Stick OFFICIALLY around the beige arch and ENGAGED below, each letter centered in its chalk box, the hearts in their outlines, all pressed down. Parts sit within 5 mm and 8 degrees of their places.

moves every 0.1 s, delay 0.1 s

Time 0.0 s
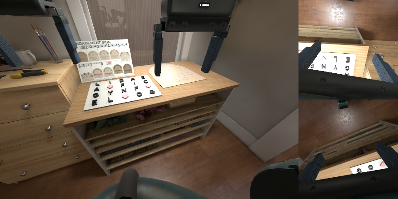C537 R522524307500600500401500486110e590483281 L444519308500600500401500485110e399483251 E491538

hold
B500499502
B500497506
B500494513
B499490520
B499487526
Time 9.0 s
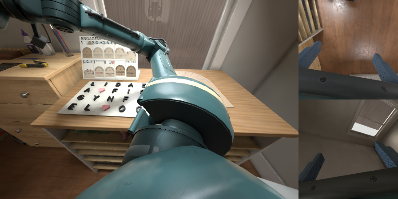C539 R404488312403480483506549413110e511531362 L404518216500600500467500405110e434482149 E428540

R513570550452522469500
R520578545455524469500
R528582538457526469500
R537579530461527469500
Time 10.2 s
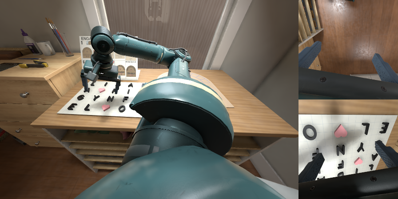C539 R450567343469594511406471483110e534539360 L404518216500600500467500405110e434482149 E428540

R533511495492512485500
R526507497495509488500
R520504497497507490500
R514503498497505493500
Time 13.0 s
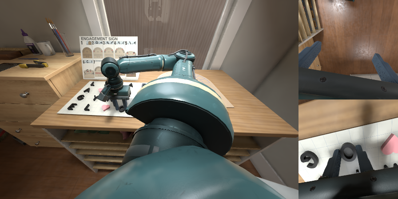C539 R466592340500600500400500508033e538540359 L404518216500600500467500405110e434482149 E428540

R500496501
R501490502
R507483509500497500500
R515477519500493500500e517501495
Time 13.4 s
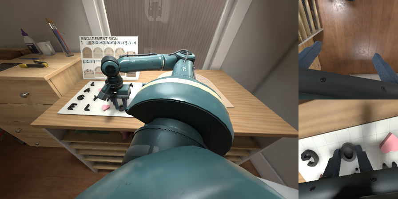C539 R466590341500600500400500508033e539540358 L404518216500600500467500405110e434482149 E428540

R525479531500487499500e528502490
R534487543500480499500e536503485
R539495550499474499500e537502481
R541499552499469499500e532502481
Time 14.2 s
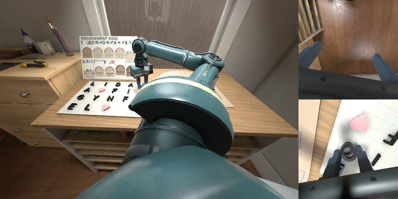C539 R494581375499600499418499443033e562541346 L404518216500600500467500405110e434482150 E428540

R539501552500466500500e502500498
R540502553500467500500e498499501
R538506550501471500500
R533510544501478500500
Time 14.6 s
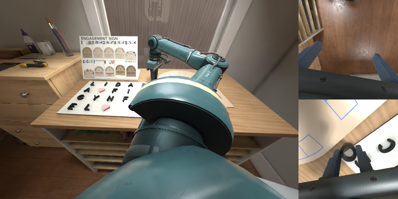C539 R512582398499600499455498410033e563541345 L404518216500600500467500405110e434482150 E428540

R526512535501484499500
R518511526501490499500
R510507516501495499500
hold
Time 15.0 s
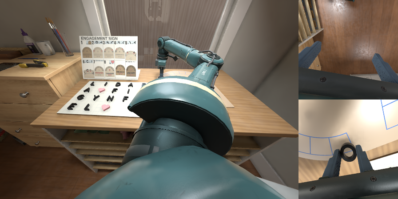C539 R525586413499600499479499402033e560540347 L404518216500600500467500405110e434482150 E428540

R500500502501499500500
hold
R500500500
R500502501
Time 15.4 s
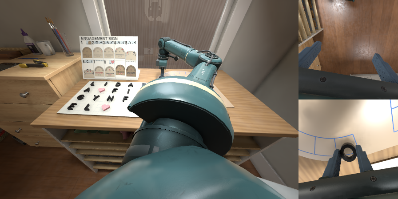C539 R526587415500600500481500402033e559540348 L404518216500600500467500405110e434482150 E428540

R501505504500500501500
R501509504
R501511502
R500511501
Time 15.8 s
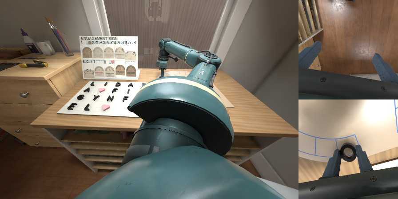C539 R526589416499600500481500402033e559540348 L404518216500600500467500405110e434482150 E428540

R500510501
R500508500
hold
hold
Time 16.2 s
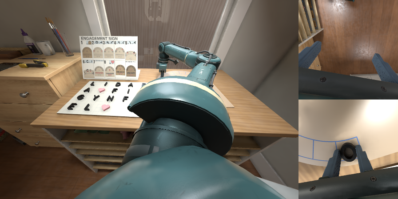C539 R526593416499600501481501402033e559540348 L404518216500600500467500405110e434482150 E428540

hold
R500501501500500500500
hold
R500501500
hold
R500500500
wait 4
R500500500500500500510
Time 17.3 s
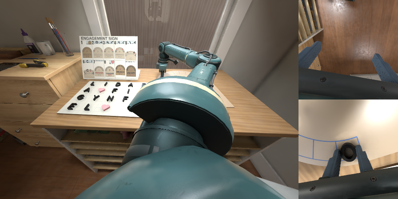C539 R526593416499600501481501402033e559540348 L404518216500600500467500405110e434482150 E428540

R500500500500500500507
hold
hold
R500498500
R500493499499500500500
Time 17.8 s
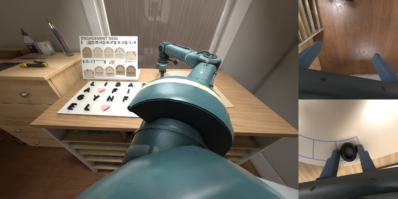C539 R526593416499600501481501402040e559540348 L404518216500600500467500405110e434482150 E428540

R499492496
R496495492
R496500492
R498502496
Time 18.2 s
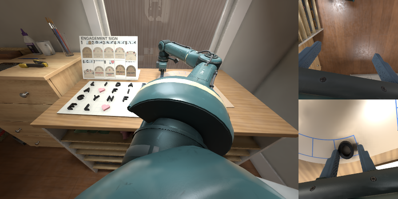C539 R526590414499600500481500402040e560540347 L404518216500600500467500405110e434482150 E428540

R499505499
R500507500
R500506500
R500507500
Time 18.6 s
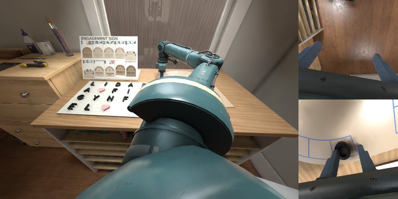C539 R525591414499600501481501402040e560540347 L404518216500600500467500405110e434482150 E428540

R500500500
R500489500
R500483500
hold
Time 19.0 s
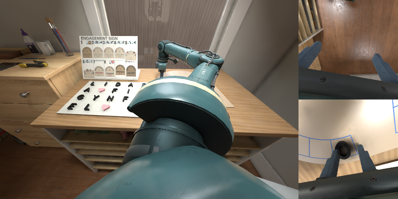C539 R525589413499600500481500402040e560540347 L404518216500600500467500405110e434482149 E428540

hold
R500500500
hold
R496497498500501500506
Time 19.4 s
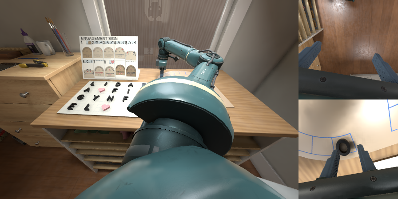C539 R525587413499600500481500402040e560539347 L404518216500600500467500405110e434482150 E428540

R488493495500503501500
R476489489501506502500
R465487483501511502500
R455490479501515503500
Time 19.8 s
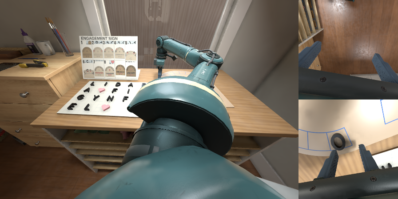C539 R519584411497600501477500403046e560539347 L404518216500600500467500405110e434482150 E428540

R447495476502519505500
R444499474503523506500
R443500474504526506500e489504508
R443500474505528506500e484504510
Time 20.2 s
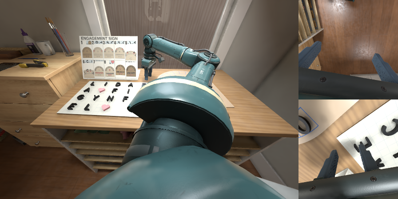C539 R497581401492600505451500413046e557539349 L404518216500600500467500405110e434482150 E428540

R443500475505529506500
R444500475506529506500
R444500475507529506500
R444500475507529505500
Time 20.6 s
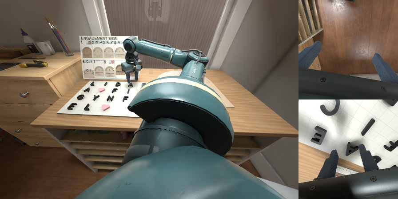C539 R472581390488598517419501441046e548540355 L404518216500600500467500405110e434482150 E428540

R444499475507528504500
R445500475507527503500
R446501475506525502500
R449503476505521502500e436500502
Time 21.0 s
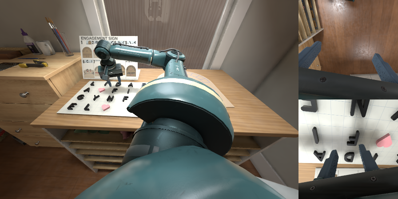C539 R448580380494595531402500479046e525541362 L404518216500600500467500405110e434482150 E428540

R454506478505517501500e442499497
R463508482504512501500e454500495
R474507487502507500500
R485503493501504500500
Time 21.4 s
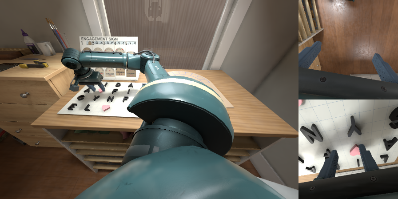C539 R428583370502592538400500505046e500542361 L404518216500600500468500405110e434482149 E428540

R494502497
hold
hold
hold
